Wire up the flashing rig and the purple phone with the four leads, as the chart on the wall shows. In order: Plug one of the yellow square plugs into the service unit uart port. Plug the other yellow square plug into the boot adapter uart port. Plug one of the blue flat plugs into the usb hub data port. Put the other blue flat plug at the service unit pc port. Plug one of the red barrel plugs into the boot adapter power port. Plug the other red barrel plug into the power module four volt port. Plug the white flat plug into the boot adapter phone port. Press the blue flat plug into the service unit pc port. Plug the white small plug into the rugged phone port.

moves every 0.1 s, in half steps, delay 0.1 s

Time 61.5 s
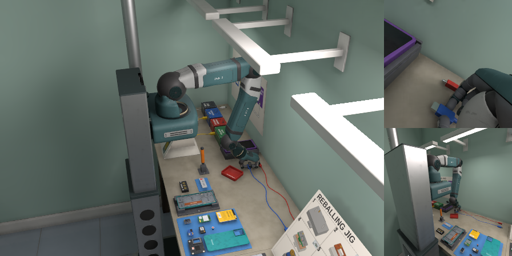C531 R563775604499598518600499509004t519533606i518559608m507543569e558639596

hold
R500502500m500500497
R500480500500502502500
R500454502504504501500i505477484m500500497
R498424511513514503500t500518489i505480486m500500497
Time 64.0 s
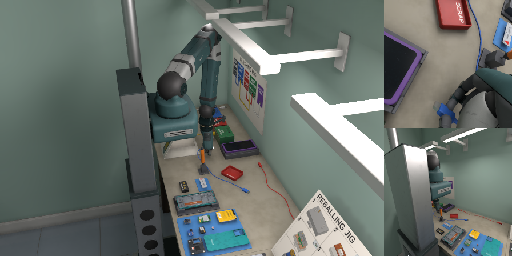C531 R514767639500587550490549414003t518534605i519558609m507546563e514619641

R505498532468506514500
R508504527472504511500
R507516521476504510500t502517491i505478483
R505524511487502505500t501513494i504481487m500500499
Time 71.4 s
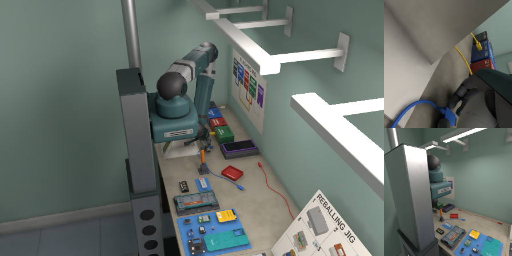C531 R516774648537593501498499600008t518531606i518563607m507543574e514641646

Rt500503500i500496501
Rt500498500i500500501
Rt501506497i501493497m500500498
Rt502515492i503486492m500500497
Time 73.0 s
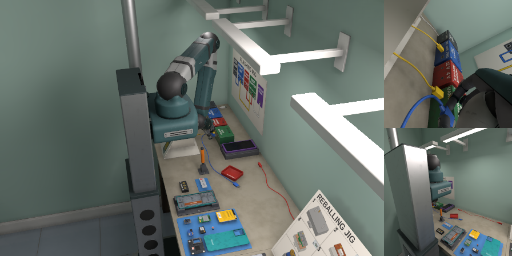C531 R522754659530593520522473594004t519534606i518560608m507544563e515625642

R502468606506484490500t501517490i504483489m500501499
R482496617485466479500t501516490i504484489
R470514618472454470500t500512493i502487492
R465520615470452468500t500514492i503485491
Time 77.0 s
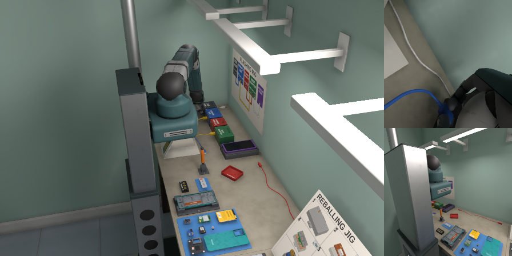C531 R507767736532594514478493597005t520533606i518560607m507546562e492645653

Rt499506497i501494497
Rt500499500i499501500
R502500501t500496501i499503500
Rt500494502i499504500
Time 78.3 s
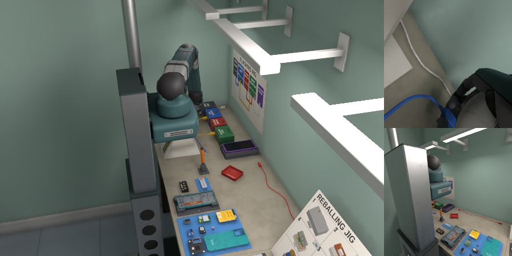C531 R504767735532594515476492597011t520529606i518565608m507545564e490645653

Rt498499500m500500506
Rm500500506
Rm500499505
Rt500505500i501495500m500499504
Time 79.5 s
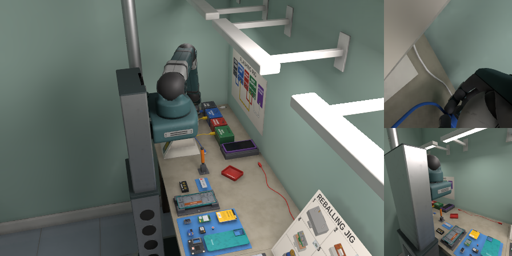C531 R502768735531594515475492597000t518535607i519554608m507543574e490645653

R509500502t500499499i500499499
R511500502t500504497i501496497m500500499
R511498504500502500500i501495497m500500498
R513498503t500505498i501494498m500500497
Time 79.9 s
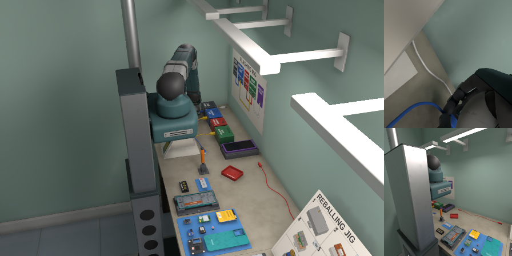C531 R503768735532594515475493597000t519536606i520552607m507543574e490645653

R517498504500502500500t499506498i500494497m500500497
R517498504i500494497
R513500503t499507497i500493496m500500498
hold
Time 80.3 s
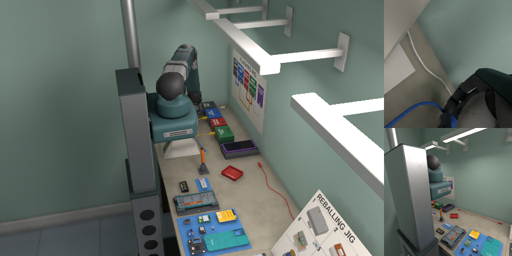C531 R504768736532593515476493597000t519537606i519553608m507544570e490645653

R514500499
Rt500508496i502491495m500500499
hold
R508500498t500504498i501496497m499500500
R503498497t499497501i499505499m499500502
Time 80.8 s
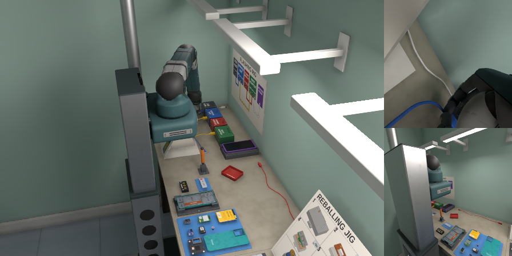C531 R504768735532593515476493597000t519538605i519554607m506544569e491645653

R501498498t499492502i499511500m500501503
R498498499500500502500t498490503i498511501m500500502
Rt498490503i498511502m500500502
R499498502t499497500i498509502m500500502
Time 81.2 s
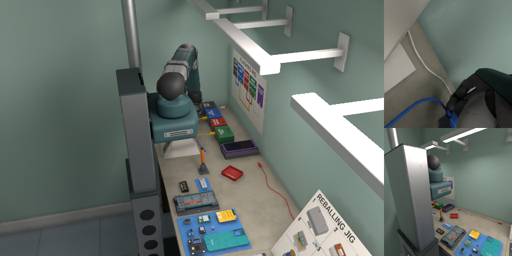C531 R504767735532594515476493597012t517528608i518565607m506544572e491644653

R497496503t500500499i499505502m500500502
R496492501i500499500
R500482500i500497500
R506472501
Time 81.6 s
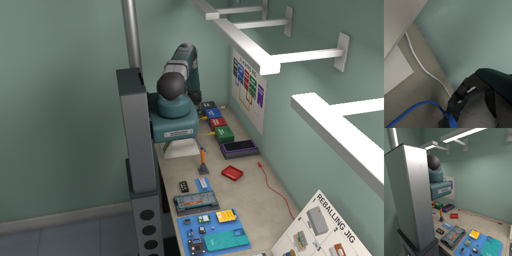C531 R503765735532594515476493597012t517528607i517567608m506544574e490643653

R508470500
R506474499500502500500
R506484499
hold
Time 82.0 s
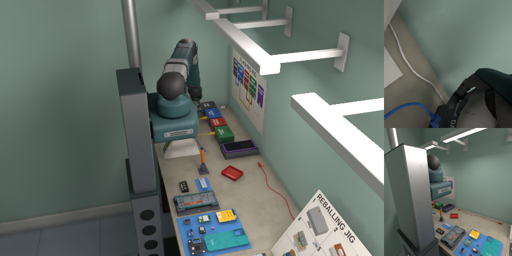C531 R504760735532594515477492597012t517529607i517566608m506544574e491638653

hold
hold
R512482474507514511500t499494500i499505500
R528466446515530521500
R539454421522542532500
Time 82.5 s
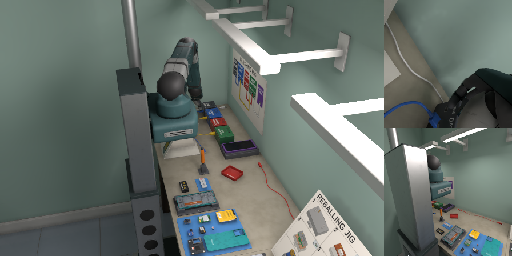C531 R506757732528595516485488598015t517526607i517568608m506544574e493632652

R545450405525550537500t500498500
R547458392528552541500
R542472383528550541500
R539484376528548541500
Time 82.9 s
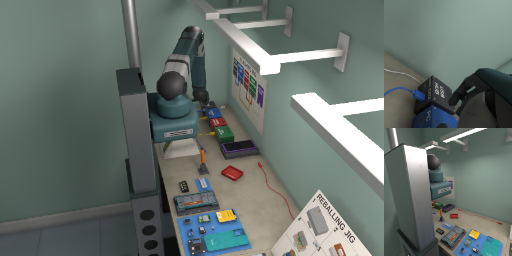C531 R514748711509595529526470592020t517523607i517571608m506544574e501620647

R536492372528548539500
R531498371528546539500
R529502372530546538500
R529504372531546536500
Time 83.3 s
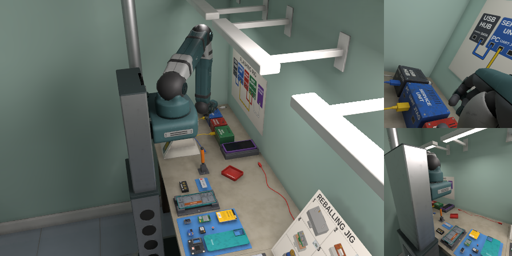C531 R521745681494586551569467564020t517523607i517571608m506544574e512624644

R527506370531546536500
R521512372526544533500
R512524376517538529500
R492544397495524522500
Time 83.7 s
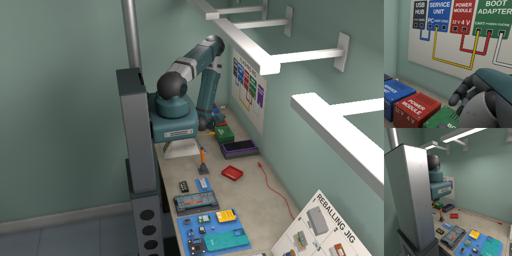C531 R525748654494573568592477533020t517523607i517571608m506544574e525638639

R473558422475506514500
R463562449463490507500
R462560468458480504500
R466550479462478503500
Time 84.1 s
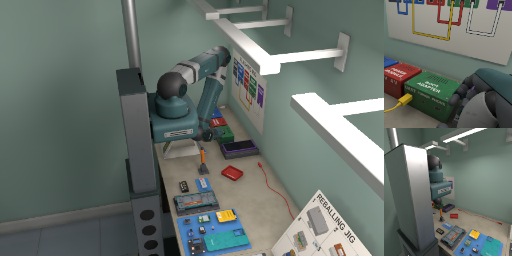C531 R518759642487585552592491538020t517523607i517571608m506544574e526644639

R476536485472482503500
R486520491484490502500
hold
hold
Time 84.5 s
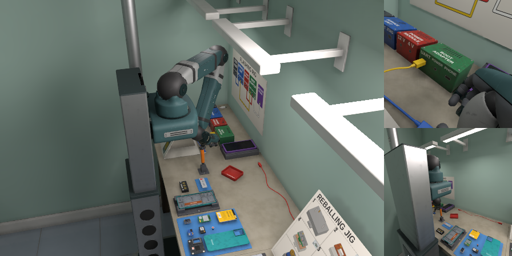C531 R514767639481592535587500549020t517523607i517571608m506544574e524643640

hold
R487506515500494502500t499493501i499508500
R476514528502490501500
R479524523502492501500
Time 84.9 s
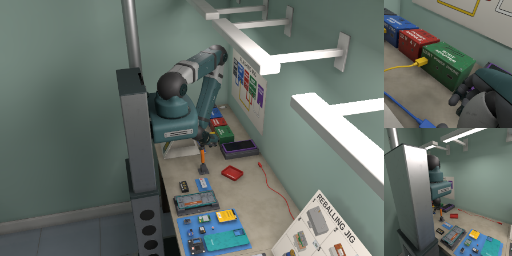C531 R512767641480592534586500551025t516519607i516575608m506544574e521644642

R490530511
R497530503
R500526500
R500514500
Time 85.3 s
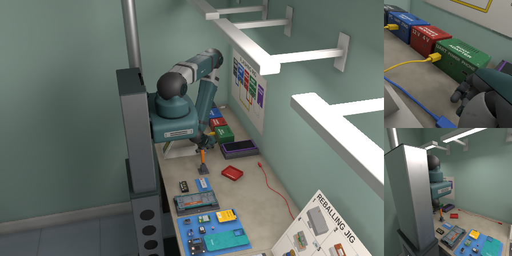C531 R510774643478591535585500553030t516516608i516579608m506544574e519650643

Rt500499500
hold
Rt500497500i500500499
Rt501504500i501495500
R502502500i501495500
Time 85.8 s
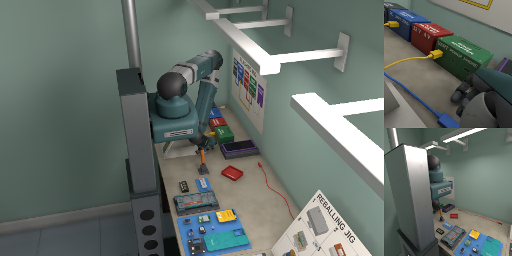C531 R509774643478591534585501553029t516517607i516578608m506544574e519649644

R502500500t501504500i501495500
Rt500503500i500495500
Ri500495500
Rt500502500i500495500
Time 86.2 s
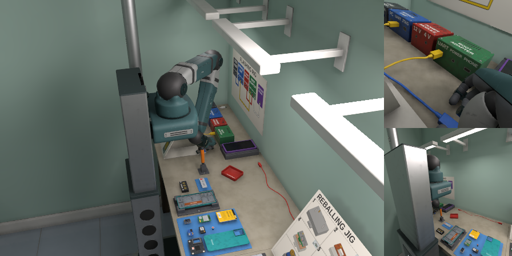C531 R510774643478591535585500553020t517522607i517570608m506544574e519650643

Ri500495500
Rt501503500i501495500
Rt501503500i501495500
Rt501504500i501495500
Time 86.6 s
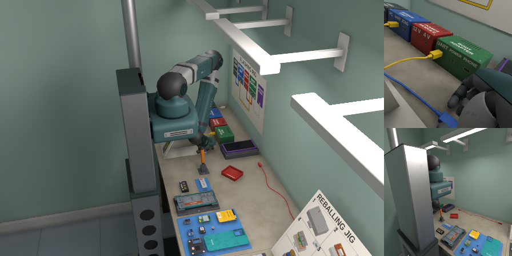C531 R510774643478591535585500553014t517525607i518564608m506544574e519650643

Rt500504500i500495500
Rt500504500i500495500
Rt500504500i500495500
Rt500504500i501495500
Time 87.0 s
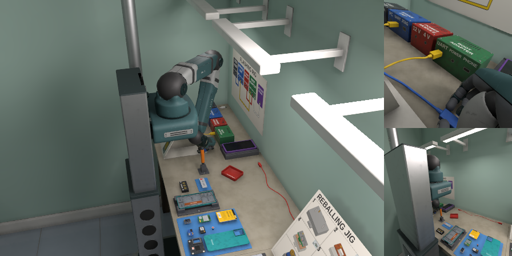C531 R510774643478591535585500553007t517530607i518559608m506544574e519650643

R500502500t500499499i500499499
Rt500501498i500498498m500500499
Rt501503498i501496497m500500497
hold
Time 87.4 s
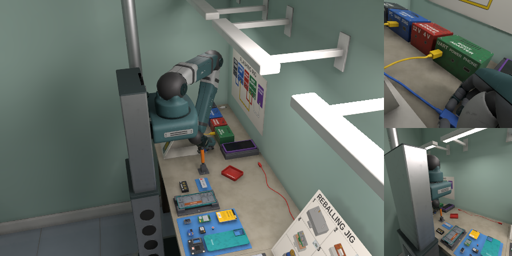C531 R510774643478591535585500553006t518531606i518558607m506544572e519650643

Rt501504499m500500497
Rt500503499i501495498m500500497
R500500500498496499500m500500497
R501500498485482489500m500500497
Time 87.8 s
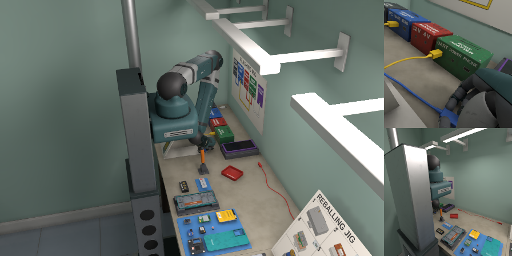C531 R510774643478592534584500554005t518532606i519559608m506544569e519650643

R501500494475464479500
R500500492471454474500m500500497
R502500491470450470500
R503500493474446467500m500500497
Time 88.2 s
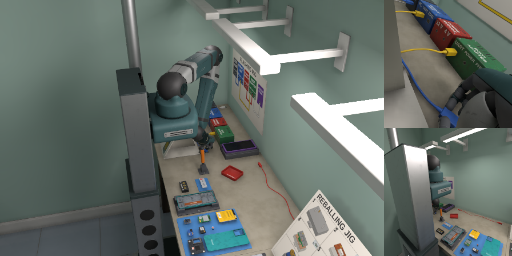C531 R511774640493600506559499581005t518532607i519559608m506544565e518643644

R501500494478444466500
R500500492483444463500
R500502490487444462500m500501499
R500502490491448461500
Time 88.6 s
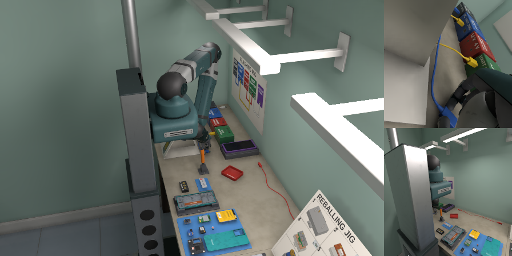C531 R512774639517598496525499597005t519532607i519559608m506544564e516642645

R500502490495450460500
R500502490499454459500
R500502490501458459500
R498502492505462460500
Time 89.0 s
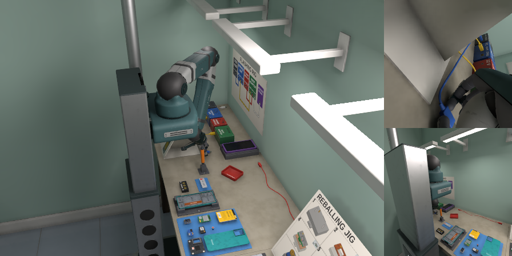C531 R513774637546588505490500599005t519532606i519560608m506545563e514648646

R499504494507466459500
R499504494511470460500
R497504497512474464500
R498504499507484478500
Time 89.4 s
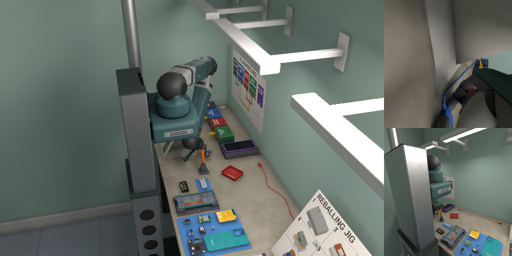C531 R514773637568569524466500594005t519532606i518560609m506545563e512660646

R498504499504494491500
hold
hold
hold
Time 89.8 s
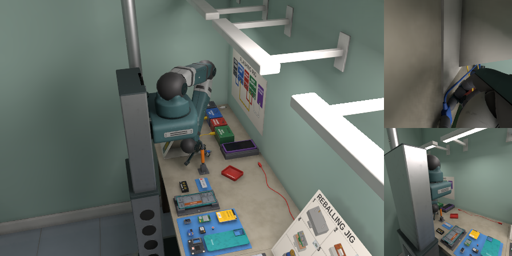C531 R514773637569568526465500594005t519532606i518560609m506545563e511662646

hold
Rt499500499
hold
hold
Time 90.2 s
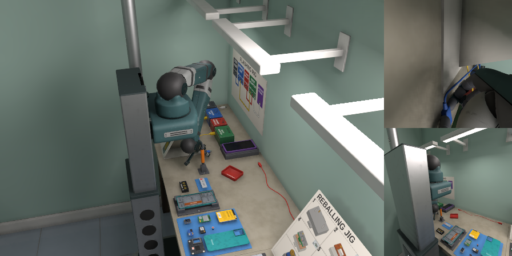C531 R514773638569568526465500594006t518532606i519560608m506545563e511662646

hold
R500502498
Ri500497499
R500500498t500499500i500501500
Rt500497501i500503500
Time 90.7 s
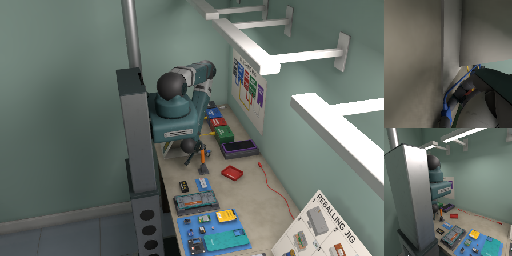C531 R514773637569568526465500594007t518531606i518561609m506545563e511662646

Rt500495500i500504499
R500496500t499490501i499511499m500499504
R500480500499502504500t498489502i498511499m500500506
R502466500498508511500t498494500i498508499m500500506
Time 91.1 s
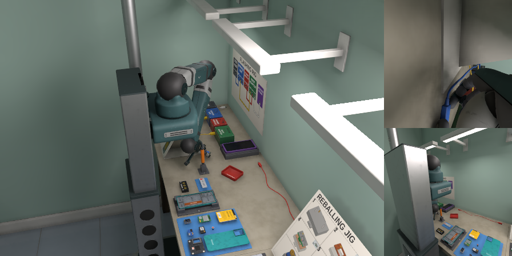C531 R514771637568569525466500594021t518522607i517571608m506544566e512660646

R508468500495516522500t499501499i499501500m500500506
R513478501491526531500i500498500m500499505
R513486501492530535500m500499504
R510492500492530535500
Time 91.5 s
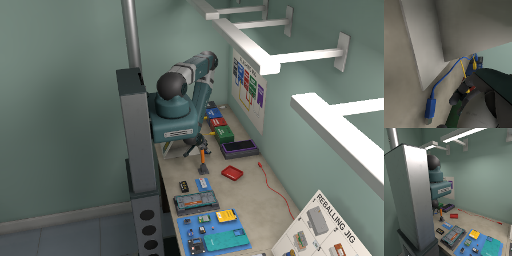C531 R515767637558581513479499598021t517522606i517572608m506544573e515646645

R508494500491528531500
R511494502492528527500
R510494500493526524500
R508496500493524522500
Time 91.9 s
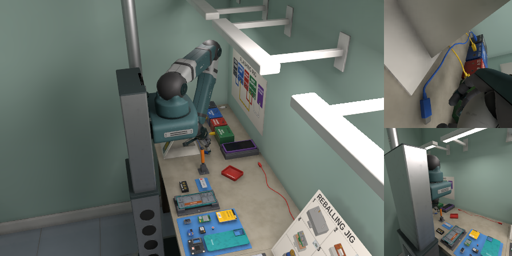C531 R517766636537593496503503600020t517522606i517571608m506543574e518635643

R504498499495516514500
R502498500
hold
R500500500500500500500
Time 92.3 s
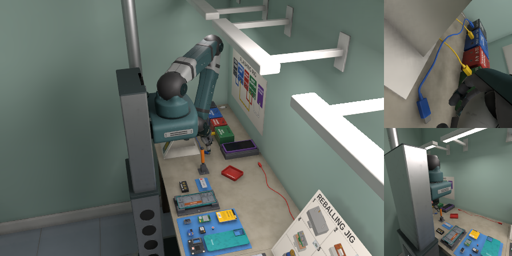C531 R517765636531595492510505599020t517522606i517571608m506543574e519632642

R496502501
R482510502505492497500
R467518501511486493500
R474528502
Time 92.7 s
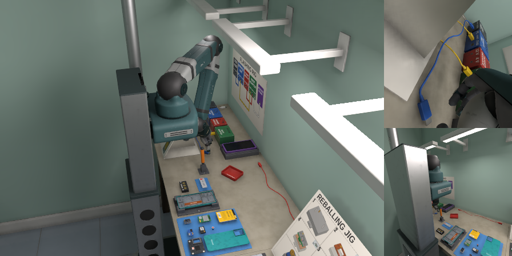C531 R514767637533594495506503600020t517522606i517571608m506543574e516637644

R490534502504496499500
R498532500
R500524498
R500512498500500500500
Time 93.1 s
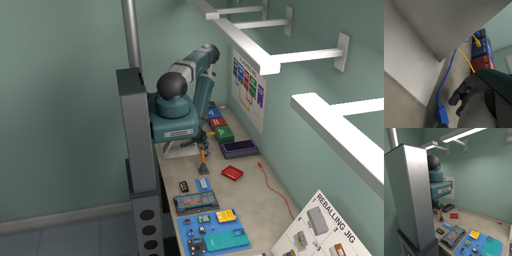C531 R512774637534594499503500600020t517522606i517571608m506543574e515645645

R500504500
hold
hold
Rt500503500i500496501
hold
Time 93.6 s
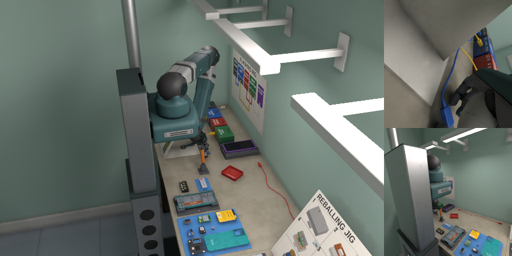C531 R512774637534594499503500600020t517523606i517571607m506543574e515645646

Rt501503500i501496500
Rt501503500i501495500
hold
Rt500503500i500496501
